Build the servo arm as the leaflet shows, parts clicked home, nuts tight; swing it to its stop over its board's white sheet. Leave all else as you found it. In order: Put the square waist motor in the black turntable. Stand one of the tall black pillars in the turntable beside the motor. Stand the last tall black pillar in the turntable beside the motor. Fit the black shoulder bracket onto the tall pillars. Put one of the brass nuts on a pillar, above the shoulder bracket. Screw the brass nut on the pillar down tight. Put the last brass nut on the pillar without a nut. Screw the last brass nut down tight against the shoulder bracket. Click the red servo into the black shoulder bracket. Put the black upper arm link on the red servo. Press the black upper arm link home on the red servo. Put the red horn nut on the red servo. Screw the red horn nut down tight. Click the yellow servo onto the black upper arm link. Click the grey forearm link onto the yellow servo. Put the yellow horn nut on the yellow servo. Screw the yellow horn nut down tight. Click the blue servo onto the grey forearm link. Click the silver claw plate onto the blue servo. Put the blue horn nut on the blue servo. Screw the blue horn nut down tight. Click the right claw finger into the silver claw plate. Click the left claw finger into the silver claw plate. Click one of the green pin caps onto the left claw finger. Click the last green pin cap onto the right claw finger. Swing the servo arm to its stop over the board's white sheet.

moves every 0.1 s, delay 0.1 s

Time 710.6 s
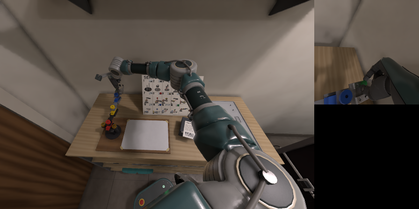C550 R430620388500600500433500575001t515536624i516560625m506543571r490540563l479539557e523563338 E471550

R499496499m500500497l500500498
R500496499m500500497r500500497l500500498
hold
Rm500500497r500501497l500501498
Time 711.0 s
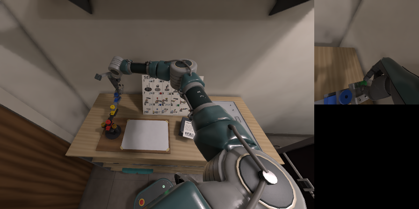C550 R430620388500600500433500575002t515535625i516559625m506544568r490540560l479539555e523563338 E471550

hold
Rm500500497l500501498
Rt500509497i501492497m500500499l500500499
Rt500499500i500499500m500500501r500499501l500499501
Ri500501500l500499501
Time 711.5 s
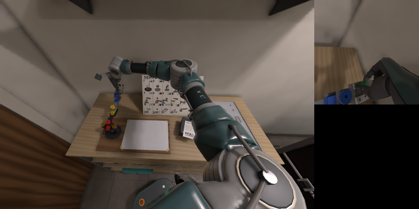C550 R430620388500600500433500575002t515535625i516560625m506544564r490540557l478541552e523563338 E471550

Rt500499500i500502500m500500502
Rt500499500i500502500
Rt500498500i499503500
Rt500494500i499505500m500500502r500500503l501500502
Rm500501504
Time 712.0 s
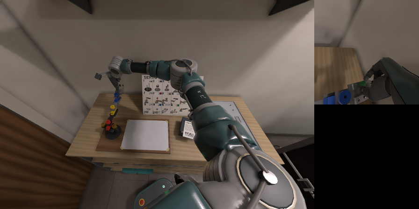C550 R430619388500600500433500575006t515532625i516562625m506544566r490539558l478540553e523562338 E471550

Rr500500503l501499505
Ri500501500m500501504r500501504
R500496498t500500499m500500502r500501504l500500504
R500490498m500500502l500500502
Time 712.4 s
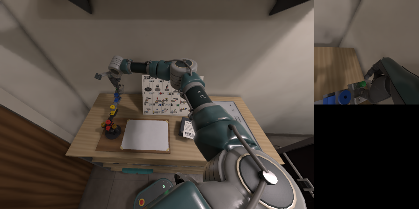C550 R430619388500600500433500575014t515527625i515567625m506544570r490539562l479539557e523562338 E471550

R499485498m500500502
R499483498r500500501l500500501
R500485498
Rm500499501
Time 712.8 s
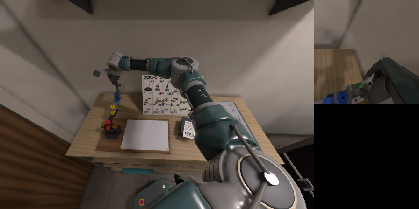C550 R430614388500600500433500575014t515527624i515567625m506544573r490540565l479539559e523560338 E471550

R500498499
hold
hold
R515502495500502500500e514497502
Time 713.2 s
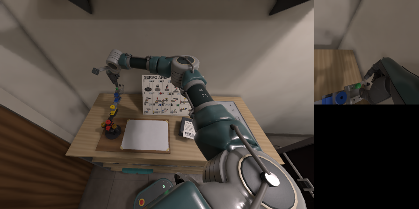C550 R430612388500600500433500575013t515527624i515567625m506543574r490540566l479539560e523559338 E471550

R532504492500503500500
R545505490500503500500
R550507488500504500500
R552509488500504500500
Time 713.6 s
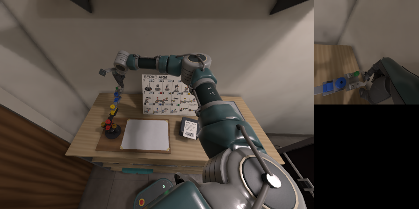C550 R445613385499600501437499577013t515527624i515567625m506543574r490540566l479539560e542558338 E471550

R553509488500504499500e550500491
R553508488500504499500
R553507488499504500500
R554509488499504500500
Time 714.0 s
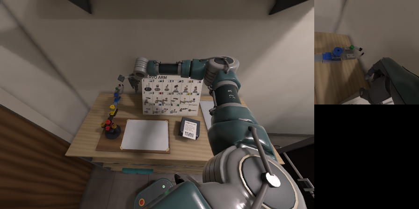C550 R465617381499600502441498581013t515527624i515567625m506543574r490540566l479539560e558559335 E471550

R553508488500504499500
R553509488500504499500
R552509488500504500500
R553509488499504500500
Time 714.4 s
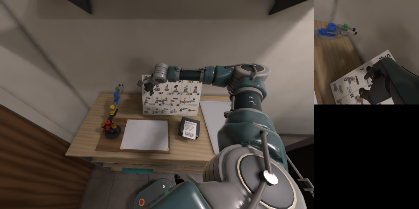C550 R489621377500600501446499584013t515527624i515567625m506543574r490540566l479539560e578561325 E471550

R553509488499504499500
R553508488500504500500
R553509488500504500500
R553509488500504500500
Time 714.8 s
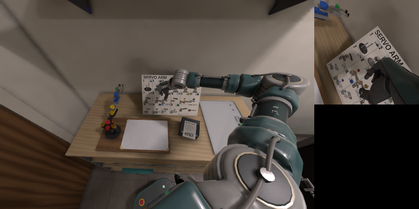C550 R512625372500600501452499588013t515527624i515567625m506543574r490540566l479539560e595561311 E471550

R553509488499504499500
R553509489499505499500
R553510489500504500500
R553510488500504500500e519495461
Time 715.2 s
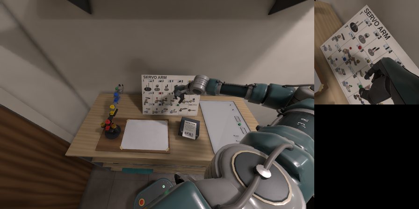C550 R536630368500600501458500591013t515527624i515567625m506543574r490540566l479539560e607558295 E471550

R553510488500504500500e516497463
R553510488500504500500
R553510488500505500500
R553511487500505500500
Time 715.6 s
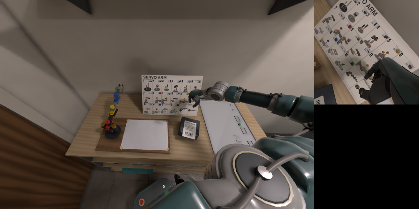C550 R562635363500600501464499593013t515527624i515567625m506543574r490540566l479539560e615555275 E471550

R552511488500504500500e505493476
R552511489500504499500e503496481
R552510489500504499500e502497484
R552511488500504500500e502502485
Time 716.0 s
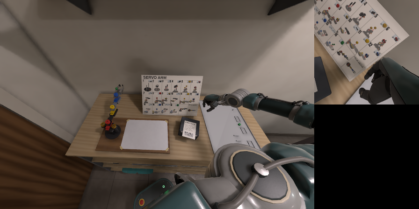C550 R583639359500600501469499595013t515527624i515567625m506543574r490540566l479539560e616553267 E471550

R553511489500504500500e502508485
R552512489500504499500
R551512489500504499500
R551512489500504500500
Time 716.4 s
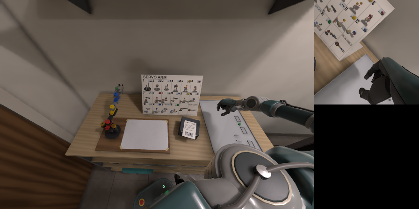C550 R606644354500600500475500597013t515527624i515567625m506543574r490540566l479539560e617555260 E471550

R551513490500504500500
R550515490500504499500
R549516490500504499500
R544516491500504499500
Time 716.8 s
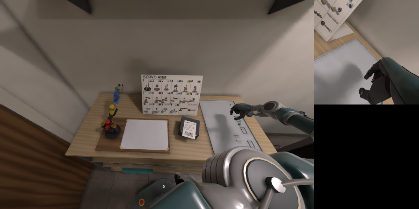C550 R629651349499600500481499598013t515527624i515567625m506543574r490540566l479539560e617566255 E471550

R537516492500503499500
R524518495
R512518498500501499500
R504511499
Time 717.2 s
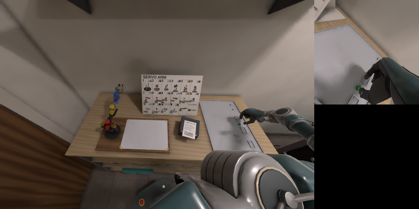C550 R645659346499600500485499599013t515527624i515567625m506543574r490540566l479539560e615576257 E471550

R500503499
hold
R498499500500500500500
hold
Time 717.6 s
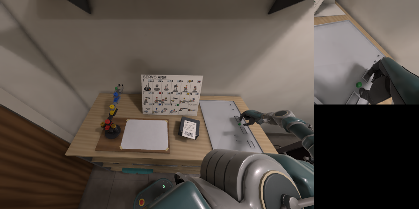C550 R646662346499600500486499599013t515527624i515567625m506543574r490540566l479539560e614579259 E471550

R499499500
hold
hold
Re496511501
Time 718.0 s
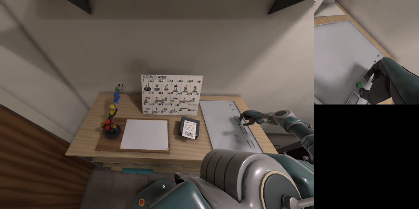C550 R647662346499600501486499599013t515527624i515567625m506543574r490540566l479539560e614579259 E471550

Re494520499
R498499500e492524498
R499499500e492523500
R499498500e492521501
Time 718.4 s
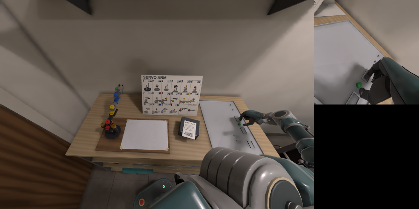C550 R646663346499600500486499599013t515527624i515567625m506543574r490540566l479539560e612585257 E471550

R499498500500504500500e493517499
R498499500500513500500e497507493
R498498499500521499500
R498498498500526499500e505487489
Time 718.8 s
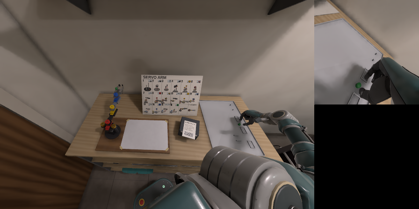C550 R647662346499600500504500600013t515527624i515567625m506543574r490540566l479539560e611590252 E471550

R498498499500529500500e501495491
R498498501500531501500e495511494
R498498502500532500500
R499498501500534499500
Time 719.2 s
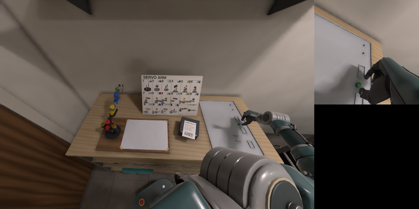C550 R647662346499600500542501591013t515527624i515567625m506543574r490540566l479539560e611590249 E471550

R499498500500535499500
R500497501501536500500
R500497501501536500500
R499497500500535499500
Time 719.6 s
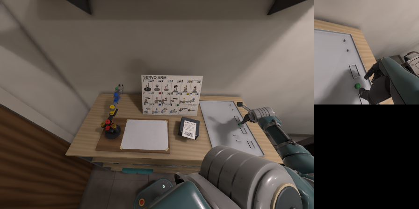C550 R647661346499600501582500557013t515527624i515567625m506543574r490540566l479539560e608596250 E471550

R499497500499534499500
R499498501499531500500e491513528
R499499500499526500500
R499502500499519500500
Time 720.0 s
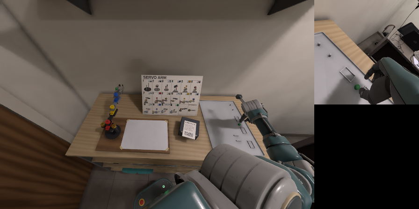C550 R647661346500600501599500512013t515527624i515567625m506543574r490540566l479539560e605602259 E471550

R499505499500513500500
R499504499500507500500
R499502499
hold
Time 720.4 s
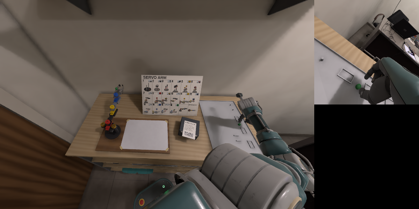C550 R647662346500600500600500495013t515527624i515567625m506543574r490540566l479539560e603604265 E471550

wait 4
R498499500
hold
hold
hold
